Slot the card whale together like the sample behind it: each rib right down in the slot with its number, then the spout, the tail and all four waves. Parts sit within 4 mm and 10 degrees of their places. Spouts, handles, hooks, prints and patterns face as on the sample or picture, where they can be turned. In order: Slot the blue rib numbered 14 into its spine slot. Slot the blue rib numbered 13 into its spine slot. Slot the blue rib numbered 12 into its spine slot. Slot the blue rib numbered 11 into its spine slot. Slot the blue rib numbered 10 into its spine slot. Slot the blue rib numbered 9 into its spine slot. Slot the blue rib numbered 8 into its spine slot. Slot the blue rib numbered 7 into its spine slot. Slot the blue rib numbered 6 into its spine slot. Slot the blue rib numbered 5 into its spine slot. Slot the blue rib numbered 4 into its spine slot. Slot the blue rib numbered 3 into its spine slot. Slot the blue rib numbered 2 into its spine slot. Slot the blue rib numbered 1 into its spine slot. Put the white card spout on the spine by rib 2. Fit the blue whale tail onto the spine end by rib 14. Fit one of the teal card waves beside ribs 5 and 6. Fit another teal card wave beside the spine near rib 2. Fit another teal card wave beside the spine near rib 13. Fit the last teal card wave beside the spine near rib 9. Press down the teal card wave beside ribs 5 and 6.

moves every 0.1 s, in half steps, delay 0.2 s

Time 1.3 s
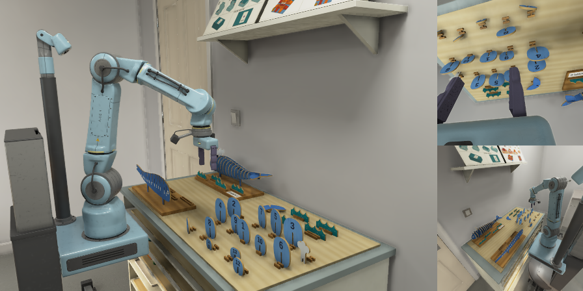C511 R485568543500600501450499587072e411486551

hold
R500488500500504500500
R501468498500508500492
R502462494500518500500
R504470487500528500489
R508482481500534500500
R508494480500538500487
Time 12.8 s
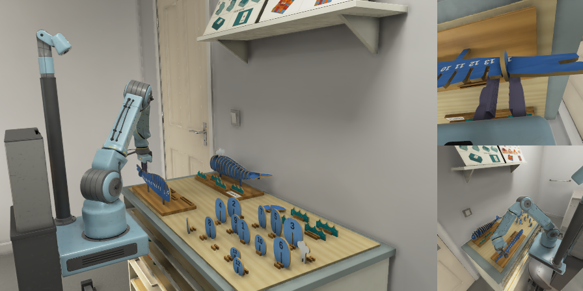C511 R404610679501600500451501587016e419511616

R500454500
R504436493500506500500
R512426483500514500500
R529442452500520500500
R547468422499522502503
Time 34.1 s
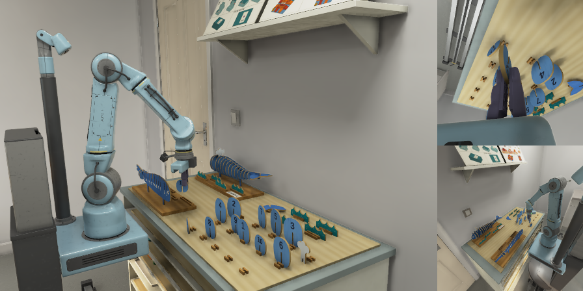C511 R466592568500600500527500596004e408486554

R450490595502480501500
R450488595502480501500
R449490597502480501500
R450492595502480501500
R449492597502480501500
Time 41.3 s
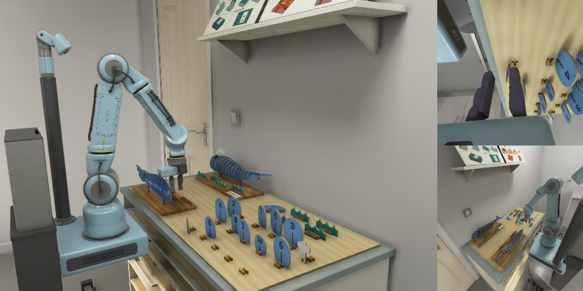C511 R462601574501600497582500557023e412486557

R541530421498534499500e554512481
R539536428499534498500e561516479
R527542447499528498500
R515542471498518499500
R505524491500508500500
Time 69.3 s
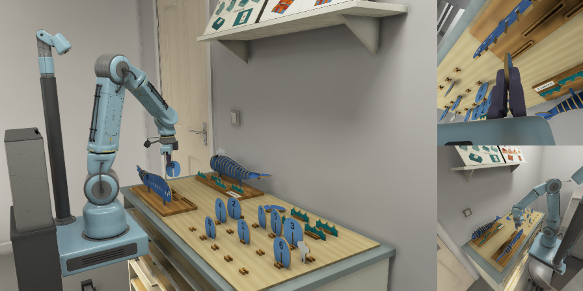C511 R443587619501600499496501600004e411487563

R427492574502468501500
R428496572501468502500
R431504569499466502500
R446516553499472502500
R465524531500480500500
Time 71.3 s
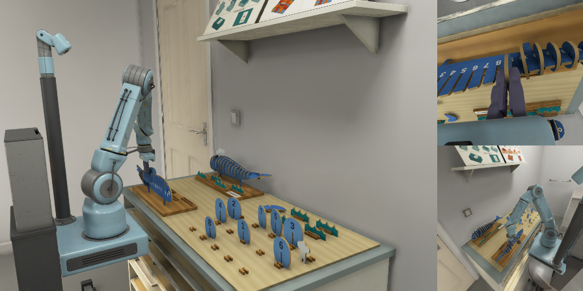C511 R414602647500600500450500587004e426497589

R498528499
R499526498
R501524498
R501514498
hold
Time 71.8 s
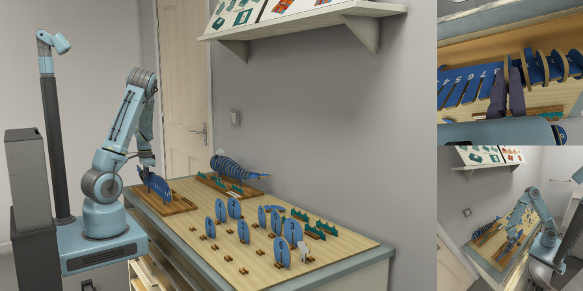C511 R414608647500600500450500587005e429499593

hold
R500500500500500500507
R500500500500500500510
hold
R500498500
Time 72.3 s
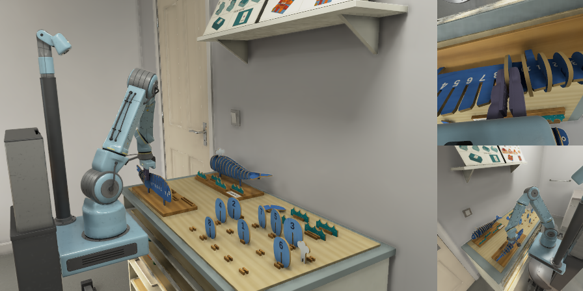C511 R414610647500600500450500587012e429500593

hold
hold
R499496502
R499492504
R499476504
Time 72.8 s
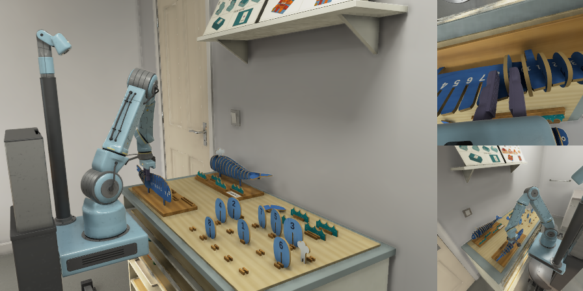C511 R414610647500600500450500587016e429500593

R500456500
R503440497500506500500
R509434490500512500500
R526446468500522500500
R544466446500532500503
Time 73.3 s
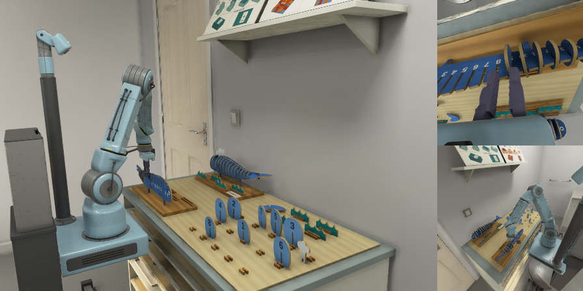C511 R415599647500600500453500588016e426496587

R557488430501534498500
R562500421501534498504
R564506419500532500500
R567510418500532500505
R564510419499532498500
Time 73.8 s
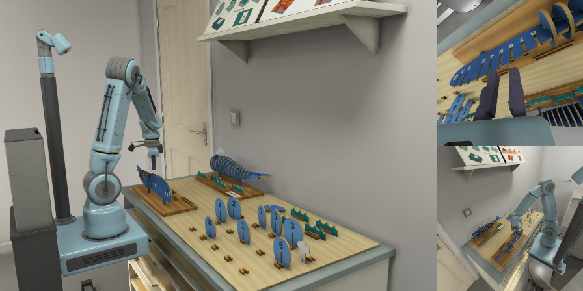C511 R428593630501600500481500598016e417489571

R563510417499532498500
R565510417501532498500
R564510419500530500500
R564510415498532499500
R563510417499532498503
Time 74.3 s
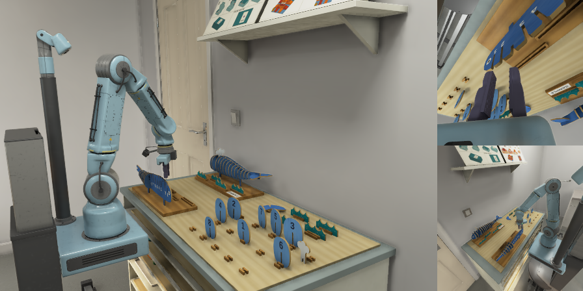C511 R446596608502600500511500599021e412487562

R561510418499532498500
R561510416498534499500
R561510416499532498500
R562510414499532498500e533506475
R561510416498534499500
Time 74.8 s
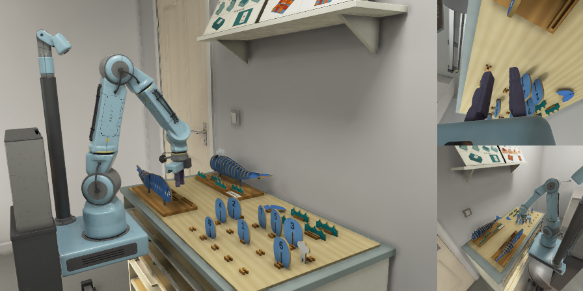C511 R463599585502600499541500591024e415487558

R561510416498534499500
R562510414499534498500
R559512416499534498500
R557516417498534499500
R553522424498532499500
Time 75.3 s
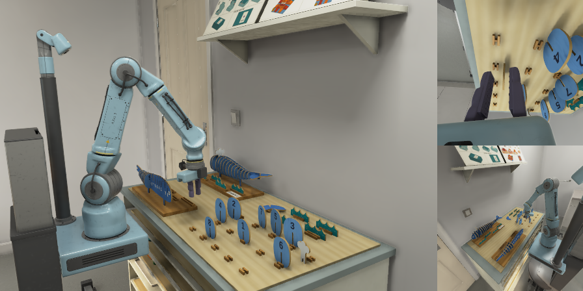C511 R482602559503600497570500571024e428490549

R538528443499528498500
R523530467499520498500
R510518486500510500500
R505506497
R500500500
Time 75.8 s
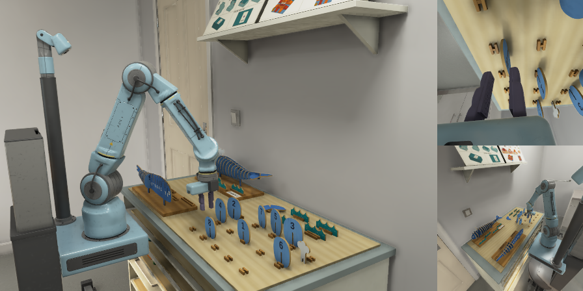C511 R491608546503600496584500555024e438494545

hold
hold
hold
R496520499
R493542496
R493548496
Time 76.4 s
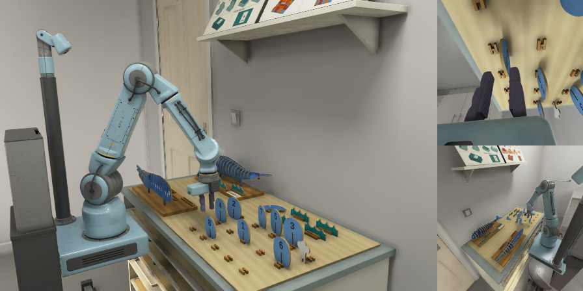C511 R490610546502600496584500554024e440495545

R490544497e531518493
R494530498e523514494
R499512498e509506497
R498504499
hold
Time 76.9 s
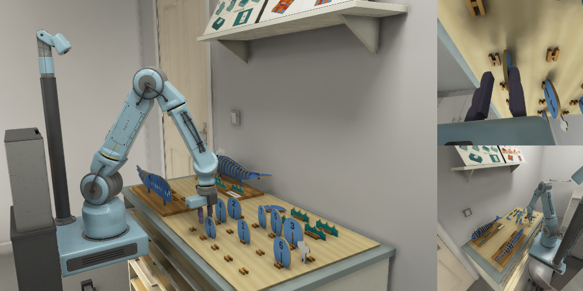C511 R489619545502600496584500554024e446499544

hold
R500498500500500500476
hold
hold
hold
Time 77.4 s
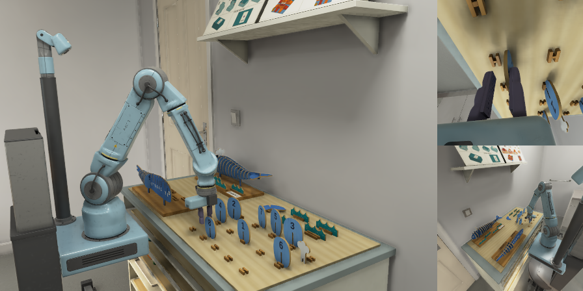C511 R489619545502600496584500554017e447499543

hold
hold
R500498500
R500486500
R500474500
R500468500
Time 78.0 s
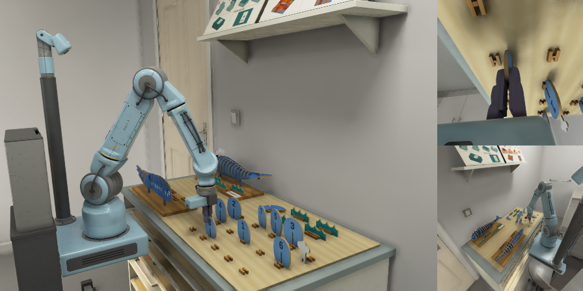C511 R489619545502600496584500554004e446499543

R500470500
R500480500
hold
hold
hold
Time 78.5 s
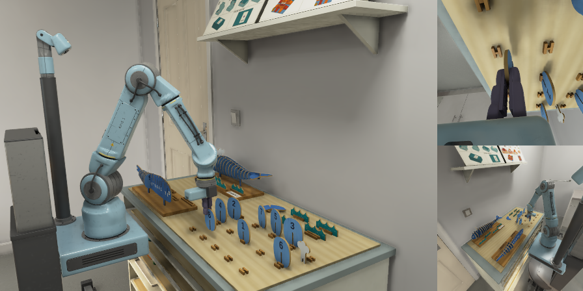C511 R489612545502600496584500554004e440495544

B500496500
B500484500
B500470500
B500463500
B500468500
B500482500
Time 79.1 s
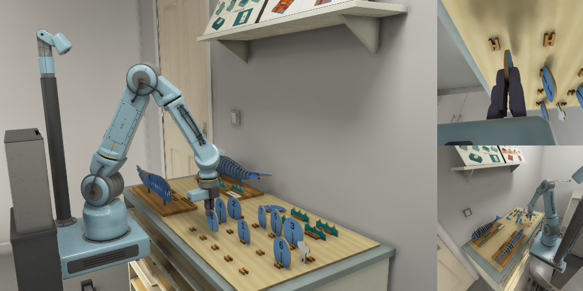C511 R493612538502600496584500554004e446495534

hold
hold
hold
hold
hold
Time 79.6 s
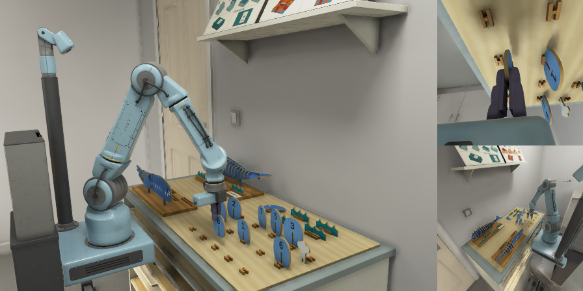C511 R497612532502600496584500554004e448495530

R500480500500498500500
R496458505500494500500
R482444524500482500500
R467438546500472500500
R453448565502468501500
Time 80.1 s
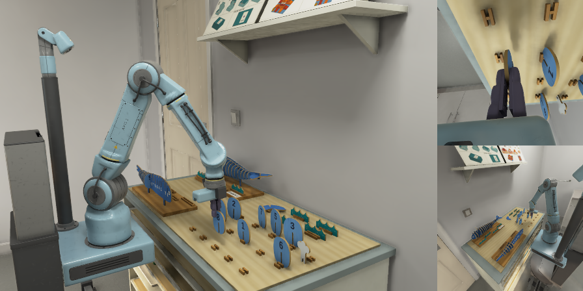C511 R496608532503600496583500556004e444494531

R445462577501468502500
R443472583501470502500
R443474585502470501500
R441474582502470501500
R441476584499470502500
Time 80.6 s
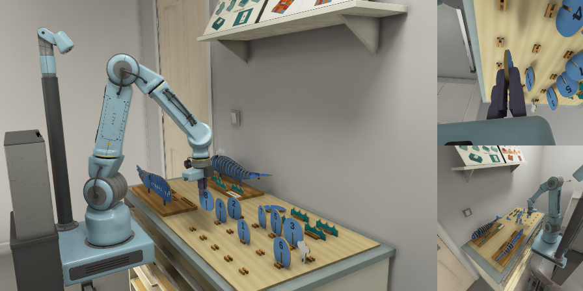C511 R483595550503600498563500577004e425487538

R441476584499472502500
R440478586501472502500
R441478584502470501500
R440480586502468501500
R441482584501470502500
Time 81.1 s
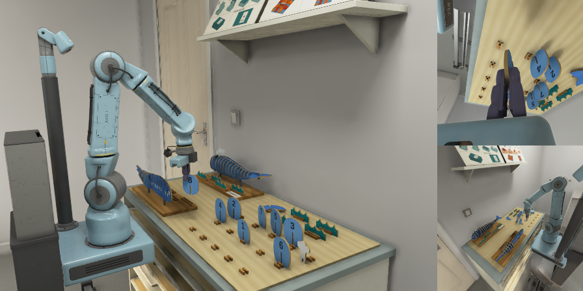C511 R467588573502600498540501592004e411485543

R440482586501470502500
R440484586502470501500
R440486586502468501500
R440486588499468502500
R440488586499470502500
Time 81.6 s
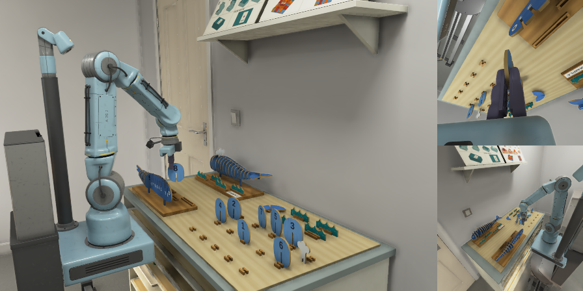C511 R450583596502600499511500599004e407485546

R440490586501468502500
R440492586501468502500e558510535
R438492588499468502500e566516545
R440494588500468500500e560520556
R441502582500468500500e553526564
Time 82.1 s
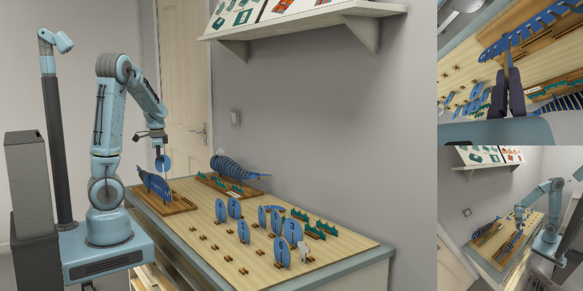C511 R433580620501600499481501598004e417487552

R446514575499468502500
R461528553501476502500
R476534530502484501500
R490522512500492500500
R499508504500496500500
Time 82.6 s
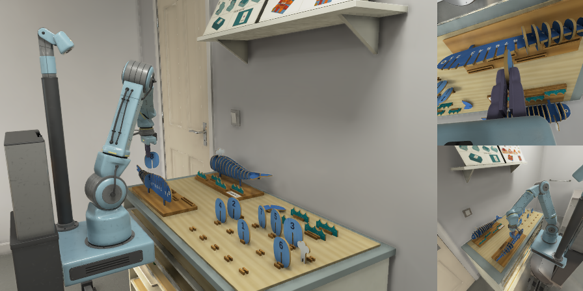C511 R417583641500600499452501588004e432495572

hold
hold
R502508499
R503516497500502500500
R503520497
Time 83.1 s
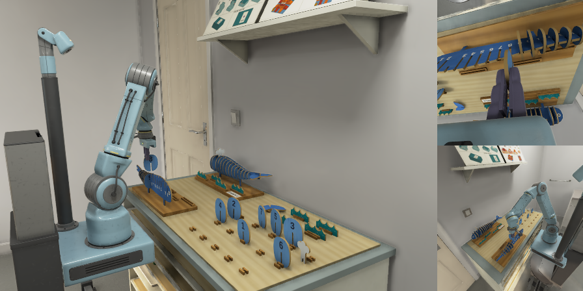C511 R417585642500600499450501586004e433495573

R502522499
R500530500
R500540500
R500542500
R500534500
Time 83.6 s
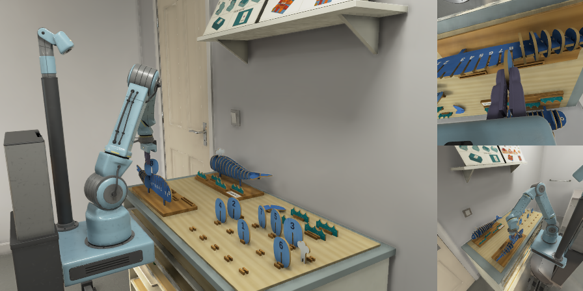C511 R418591641500600499451501587004e434497575

R498530499
R498528499
R501528498
R501530498
R501530498
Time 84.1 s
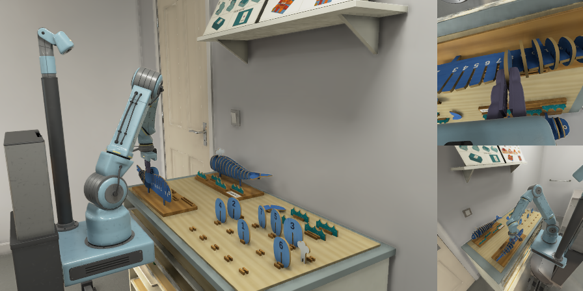C511 R417600642501600500450500587004e436500580

R501528498e514514517
R500524500
R500520500
R500512500
hold
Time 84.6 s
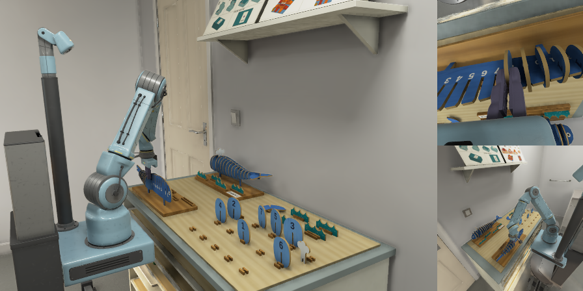C511 R418607641500600500450500587004e439503585

hold
R500506500500500500507
R500502500500500500510
R500500500
hold
hold
